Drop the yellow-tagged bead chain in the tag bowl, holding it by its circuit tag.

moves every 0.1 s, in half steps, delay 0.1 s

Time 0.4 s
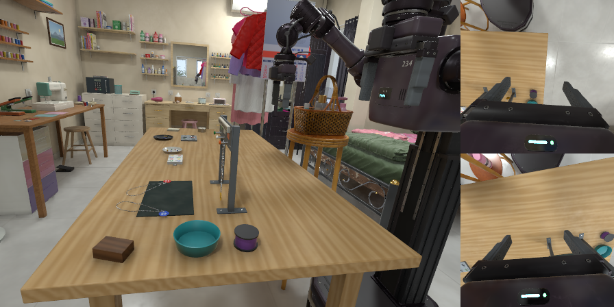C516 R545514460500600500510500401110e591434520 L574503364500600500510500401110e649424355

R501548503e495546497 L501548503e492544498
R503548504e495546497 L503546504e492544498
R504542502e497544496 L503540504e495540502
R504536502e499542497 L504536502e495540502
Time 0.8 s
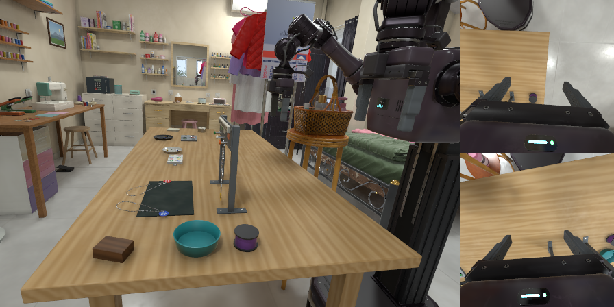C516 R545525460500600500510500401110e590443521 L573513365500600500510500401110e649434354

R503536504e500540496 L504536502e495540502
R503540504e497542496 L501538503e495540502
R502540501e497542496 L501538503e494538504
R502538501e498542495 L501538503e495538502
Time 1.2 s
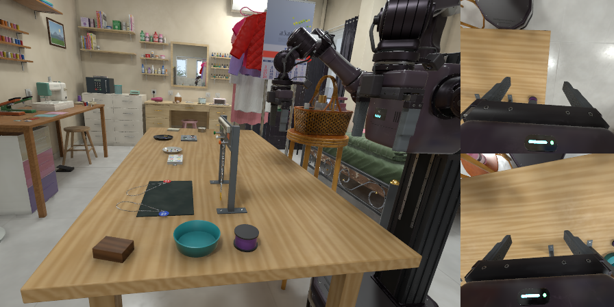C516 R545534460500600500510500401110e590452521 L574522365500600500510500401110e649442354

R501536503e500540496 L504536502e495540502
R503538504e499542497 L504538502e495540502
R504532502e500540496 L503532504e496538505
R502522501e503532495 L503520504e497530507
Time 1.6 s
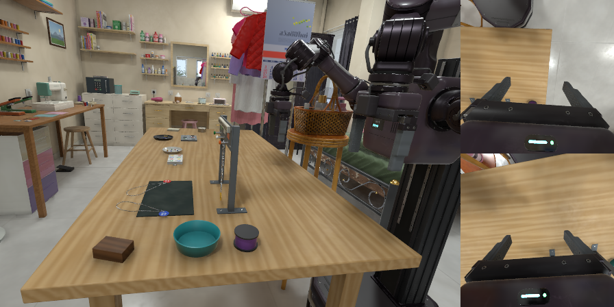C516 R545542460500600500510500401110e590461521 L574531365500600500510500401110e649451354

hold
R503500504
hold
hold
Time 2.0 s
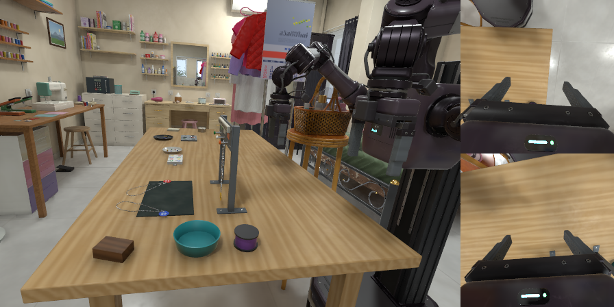C516 R545543460500600500510500401110e591463520 L574531365500600500510500401110e649453355

hold
R495502493492504503460 L497506501500506509460
R485504484485506504460 L495510502502512519460
R482506478480510506460 L492512503504514524460
R478506472474512508500 L488514501505516527500
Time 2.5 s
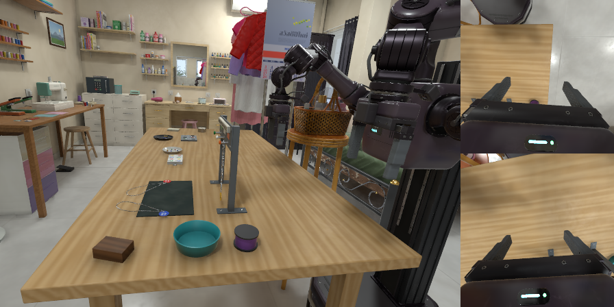C516 R543544458498600493507493400109e589466525 L573533365491600502504502400103e655458349

R476508471472512507460 L488516503504518529460
R475508473474512508460 L487514505504518529460
R475506473474512508460 L485514504504518529463
R476506471473510509460e483548532 L485514504504518529500
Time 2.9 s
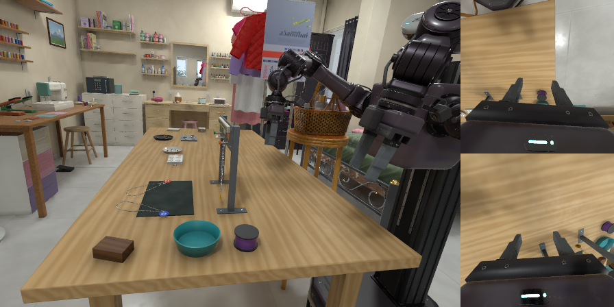C516 R537546451491596474498474404051e586473532 L569537365471595508490505401045e664470340

R477508469472510509460e477566533 L485516504504516529500
R476508471472512507470e478574532 L482514505504516529500
R475508473474512508500e480576524 L480514504504518529500
R475508473474512508500e486570520 L480514504505518527500e524566483
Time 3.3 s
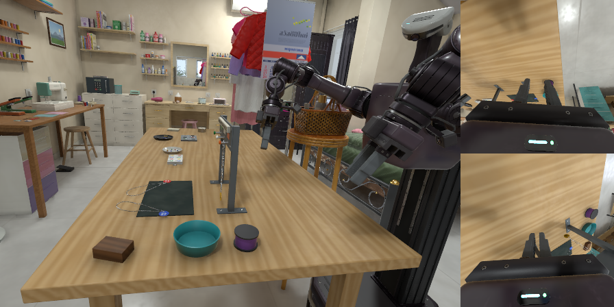C516 R531548444483588456492454411000e582488539 L565540365452586516475505403030e670489332

R475508473474512508500e491566518 L479516508505518527500e528526498
R477506474474512508500e493562514 L477514507502518528500
R477506474474512508500e496560513 L473516505502520523500
R476506471472512507500e497560510 L467518504501522516500
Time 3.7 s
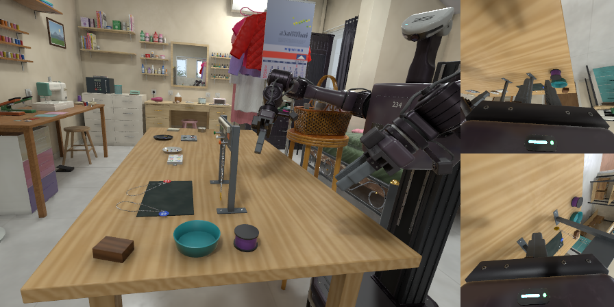C516 R526549437473577442487438423000e580501543 L559544367439574527461501408030e675492332

R477508474475510506500e499560506 L455518505497524510500
R480506477479510508500e499554502 L447514504496522505500
R482504478479510508500e502550501 L445514503496522503500e395656492
R500500504500500500500 L520496505500494500500e522466504
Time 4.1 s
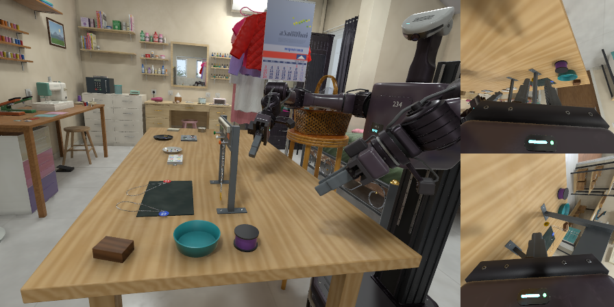C516 R522550433467568434486427433000e580508545 L548548367440571537445497416030e660514329

Le566392505
hold
R503500504
L498500499
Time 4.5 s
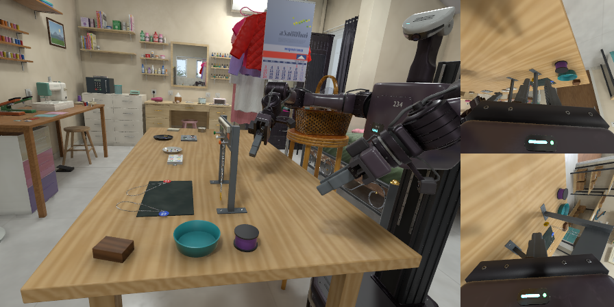C516 R522550433467567434486427433000e581508545 L552547367438571534449497414030e669500329

R500496500500500500500
R502488501 L502498501
R501484503 L501498503
R502482501
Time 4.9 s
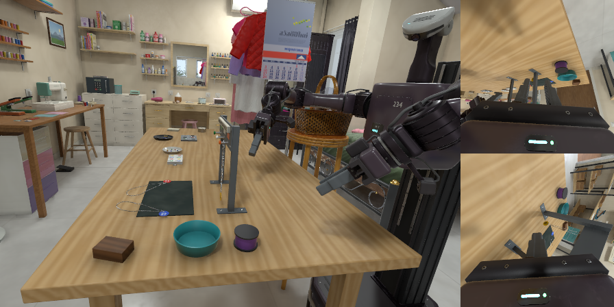C516 R521549433467567434485427433000e580508544 L552547367438571534449497414030e669500329

hold
L506498501
hold
hold
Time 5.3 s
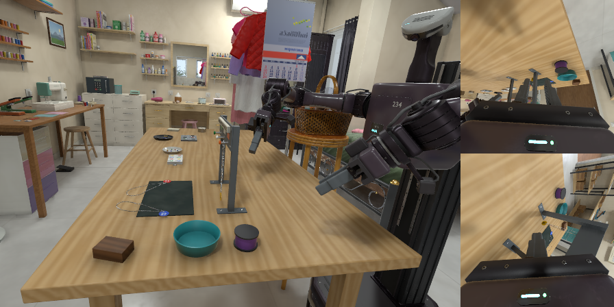C516 R522547433467568434485427433000e580507544 L552547367438571534449497414030e669499329

E497500
E481499
E453497
E421494
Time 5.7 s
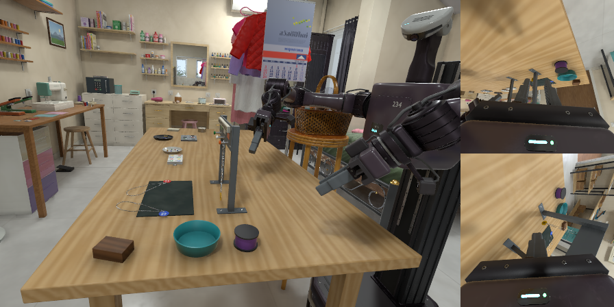C516 R522547433467568434485427433000e580507544 L552547367438571534449497414030e669499329

E391492
E367491
E353490
L502498502 E350490
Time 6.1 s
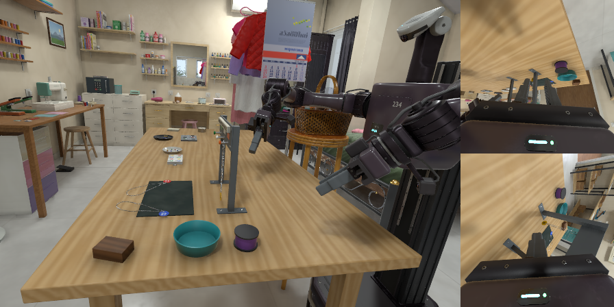C516 R522547433467568434485427433000e580507544 L552547367438571534449497414030e669499329

R502498502 E358490
E377492
E404494
E437496
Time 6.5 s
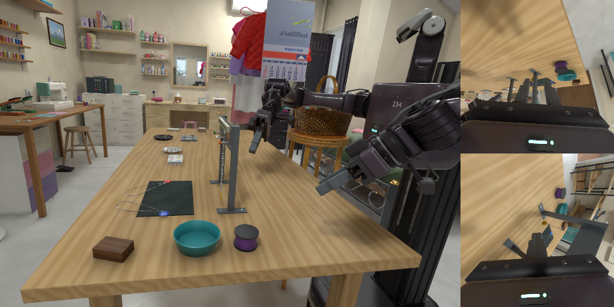C516 R522547433467568434485427433000e580507544 L552547367438571534449497414030e669500329

hold
hold
hold
hold
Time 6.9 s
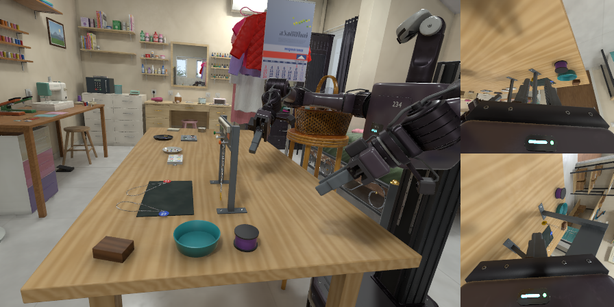C516 R522547433467568434485427433000e580507544 L552547367438571534449497414030e669500329

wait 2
R501498498 L503498503500502500500
R499490486503496505500e492504479 L499500502500506500500
R497484470506490511500e486504464 L492502501497508500500
R496484459512486516500e482502447 L483506498497514500500e451580495
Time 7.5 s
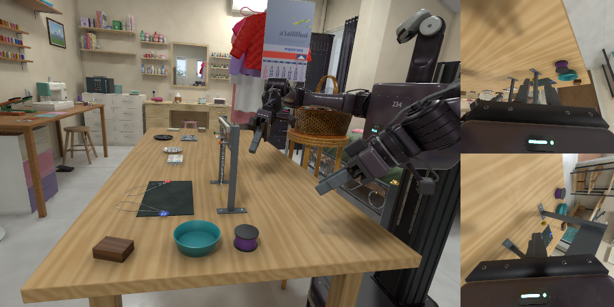C516 R521546431467568434489428431000e579507540 L551547367439571536447497415030e667503329

R493486454515486519500e483502440 L476510497497518500500e435606501
R485490450511500518500e485510436 L476510500496520502500e428596509
R477494450507514517500e487512436 L475508504496518502500e433562513
R474500448504522517500e490518427 L473506506497516500500e438532512
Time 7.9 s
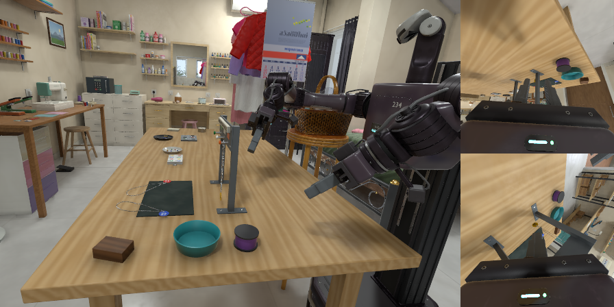C516 R518543419461569439501434425000e575509527 L545549366444571542436494424030e653521330

R473502446502528515500e494528422 L469506505497514500500e444518512
R479510455498528514500e499536435 L463508505496516502500e440508514
R484514464492524512500e503540454 L457510507496516502500e433506518
R486512474485522508500e505548473 L445510511496516502500e422496522
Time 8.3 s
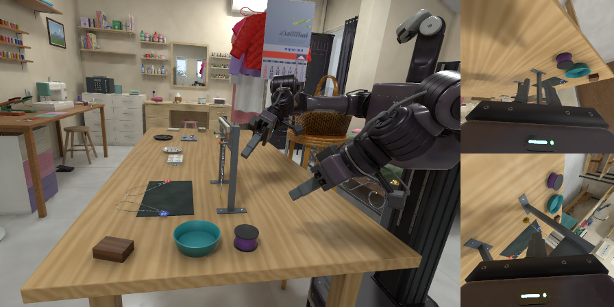C516 R513545408443564449493434425000e575516514 L537551367449572547427493433030e641524333

R486506477478520507500e509554484 L436512513497518500500e414484528
R487508481473520506500e511556494 L430512513496518502500e414474534
R491512486472520505500e513556498 L431512514496516502500e413466541
R491516495472518505500e516556503 L434512514496518502500e414460549
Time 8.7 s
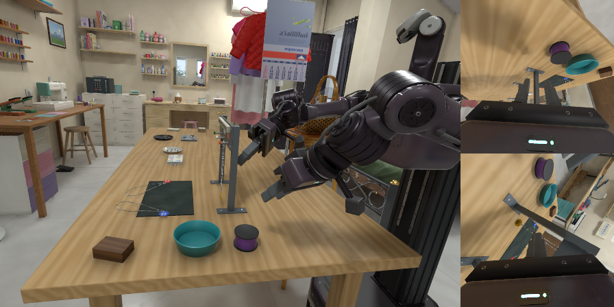C516 R509548403432553449485422439000e577528512 L522555370456573552418491444030e622518340

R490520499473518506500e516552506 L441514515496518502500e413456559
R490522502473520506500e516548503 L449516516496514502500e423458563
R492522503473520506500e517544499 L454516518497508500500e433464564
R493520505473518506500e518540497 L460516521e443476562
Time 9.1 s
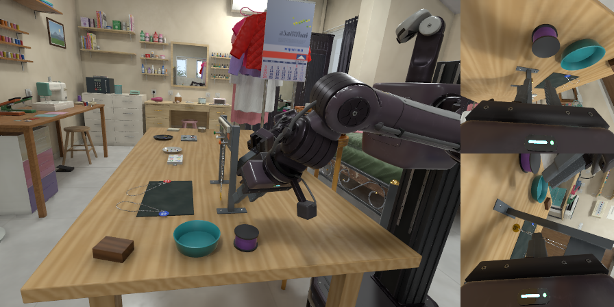C516 R506553402423541451480411458000e581539514 L509559373463574556411489455030e606509352

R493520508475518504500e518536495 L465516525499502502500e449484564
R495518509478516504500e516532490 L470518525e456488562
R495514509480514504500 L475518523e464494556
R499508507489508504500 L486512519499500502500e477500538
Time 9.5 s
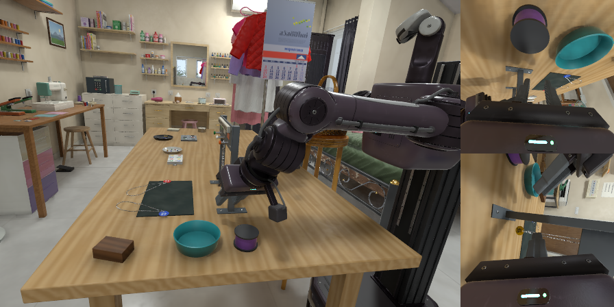C516 R505558403416530455478405477000e584546513 L500563377463574556411489456030e597506364

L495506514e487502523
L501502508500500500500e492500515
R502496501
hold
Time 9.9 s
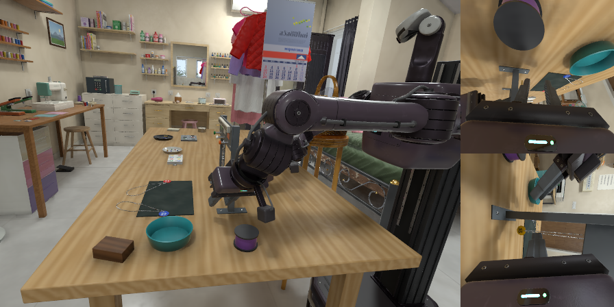C516 R504559404415528456479404481000e584546513 L498564379464574556410489457030e596506366

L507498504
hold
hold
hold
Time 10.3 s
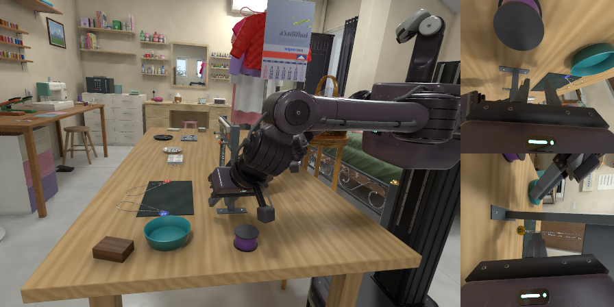C516 R504558404415528456479404481000e584546513 L498564379464574556411489457030e596506366

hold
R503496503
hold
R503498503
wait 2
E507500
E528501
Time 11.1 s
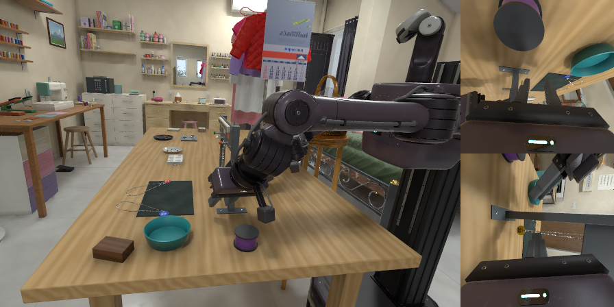C516 R504558404415528456479404481000e584546513 L498564379464574556411489457030e596506366

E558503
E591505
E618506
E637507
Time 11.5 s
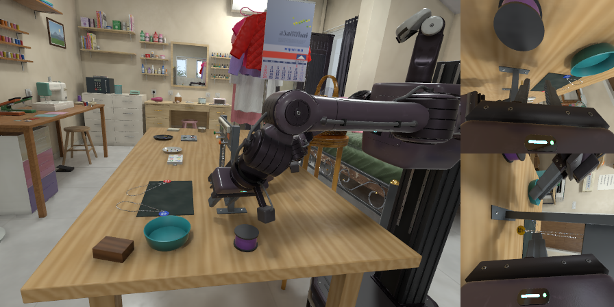C516 R504558404415528456479404481000e584546513 L498564379464574556411489457030e596506366

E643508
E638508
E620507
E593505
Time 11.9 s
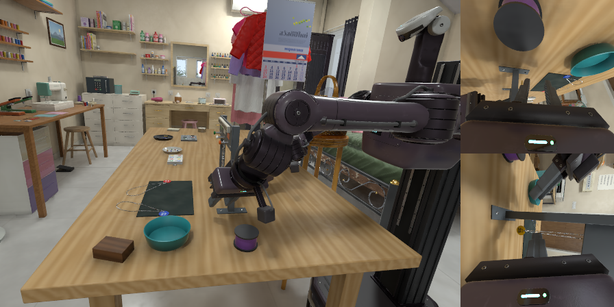C516 R504558404415528456479404481000e584546513 L498564379464574556411489457030e596506366

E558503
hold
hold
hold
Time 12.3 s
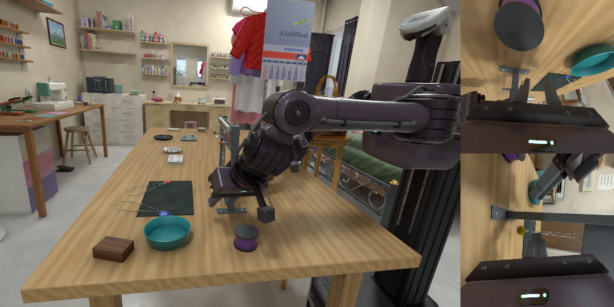C516 R505558404415528456479404481000e584546513 L498564379464574556411489457030e596506366

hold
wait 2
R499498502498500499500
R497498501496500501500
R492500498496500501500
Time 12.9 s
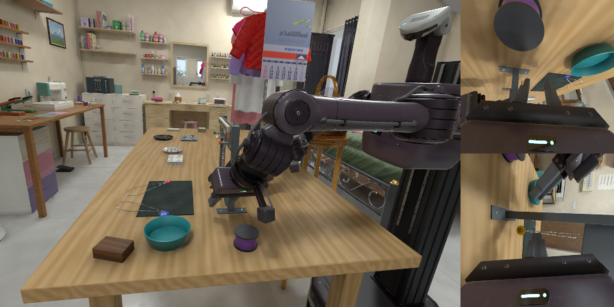C516 R504558404415527456479404482000e584546513 L498564379464574556411489457030e596506366

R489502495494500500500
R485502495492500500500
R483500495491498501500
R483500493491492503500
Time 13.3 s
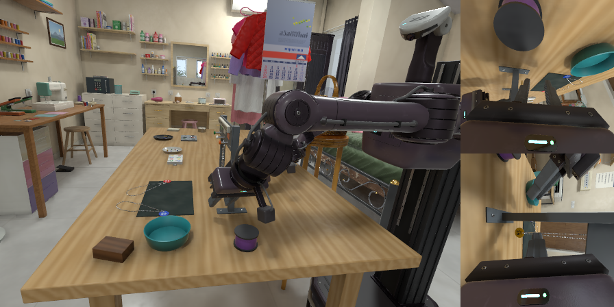C516 R501559402415525454479403486000e585546510 L498564379464574556411489457030e596506366

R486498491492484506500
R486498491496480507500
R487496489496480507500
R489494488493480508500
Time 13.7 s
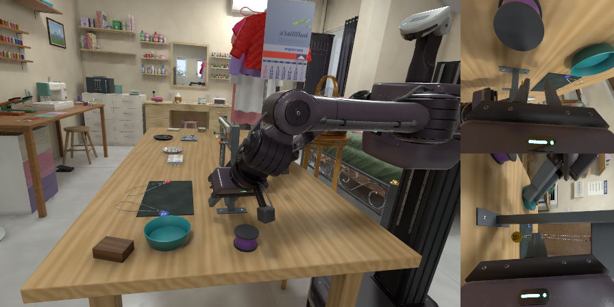C516 R497559400420519443484402489000e585546511 L498564379464574556411489457030e596506366

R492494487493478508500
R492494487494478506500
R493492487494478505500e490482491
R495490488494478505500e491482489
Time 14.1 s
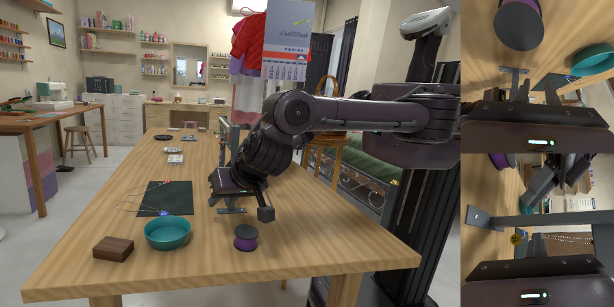C516 R494558396430512430491401492000e583544510 L498564379463574556411489457030e596506366

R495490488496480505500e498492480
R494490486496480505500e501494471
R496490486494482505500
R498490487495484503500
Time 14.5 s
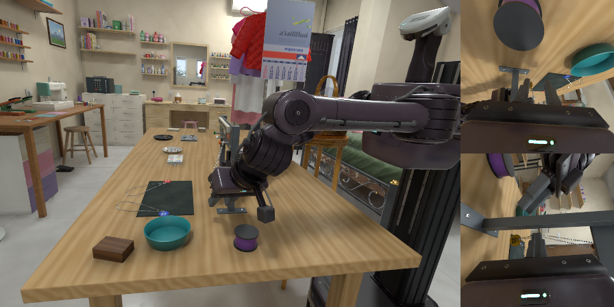C516 R493557393441507420496400494000e583542506 L498564379463574556411489457030e596506366

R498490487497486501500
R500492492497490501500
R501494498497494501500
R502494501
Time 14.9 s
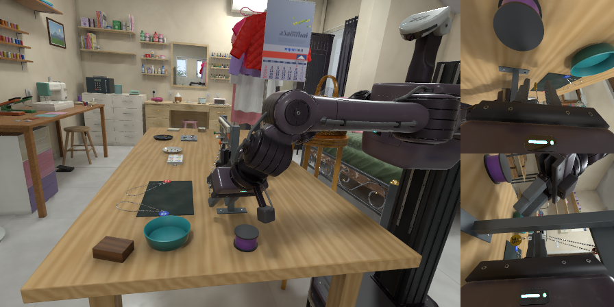C516 R492556390449504414497400496000e582540503 L498564379463574556411489457030e596506366

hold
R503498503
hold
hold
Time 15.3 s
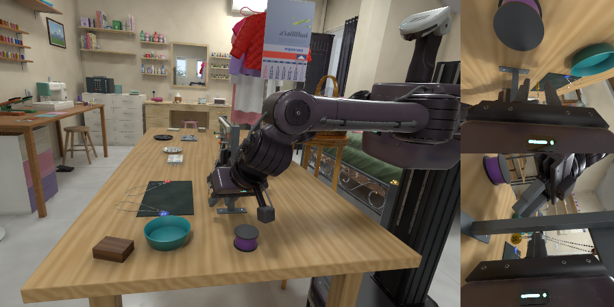C516 R492555390449504414498400497000e582540502 L498564379464574556411489457030e596506366

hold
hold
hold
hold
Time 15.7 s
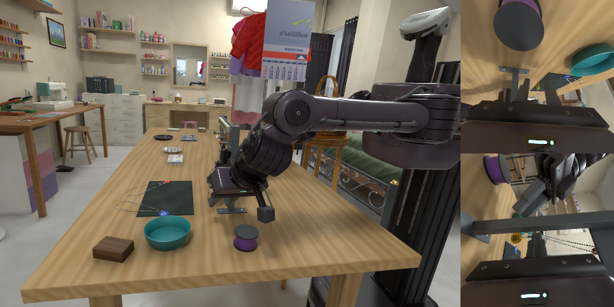C516 R492555390449504414498400497000e582540502 L498564379464574556411489457030e596506366

L503500509
L502504515
L497508524
L491512529
L489512530
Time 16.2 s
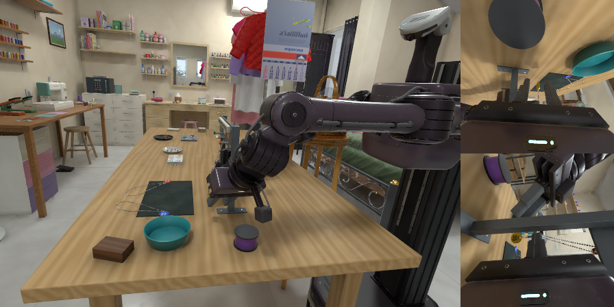C516 R492555390449504414498400497000e582540502 L496566382464574556410489457030e594507370

L490512531
L492508527
L495506524
L498502520
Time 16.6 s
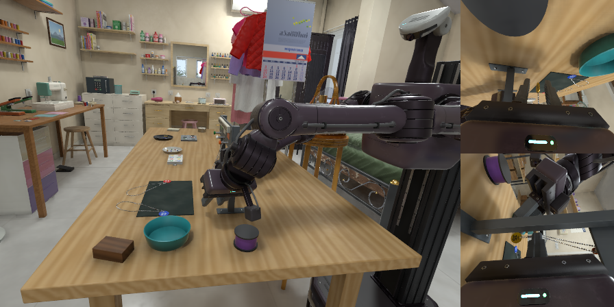C516 R492555390449504414498400497000e582540502 L493569388464574556410489457030e592508375

L500500515
L501498509
hold
hold
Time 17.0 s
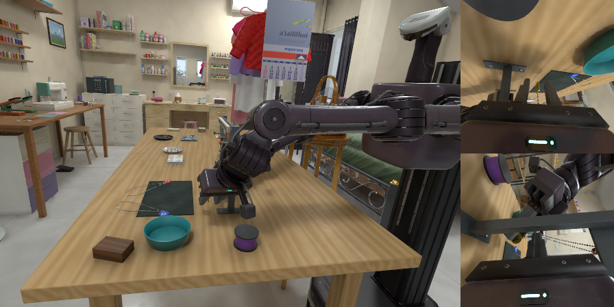C516 R492555390449504414498400497000e582540502 L491569390464574556410489457030e591508377

L507498504500500500495
hold
hold
hold
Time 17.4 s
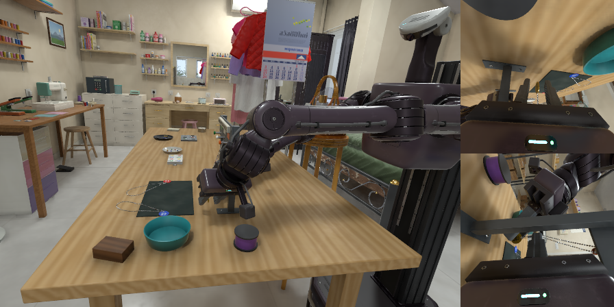C516 R492555390449504414498400497000e582540502 L491569390464574556410489457029e591508377

L510498503499500502495
hold
L507498504500500500495
hold
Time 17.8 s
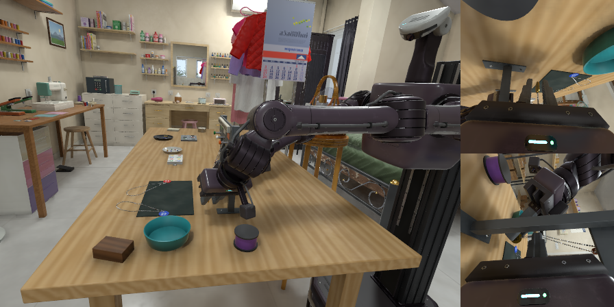C516 R492555390449504414498400497000e582540502 L491569390463574556410488457015e591509377

L507496504500500500495
hold
L508498502500500500497
hold
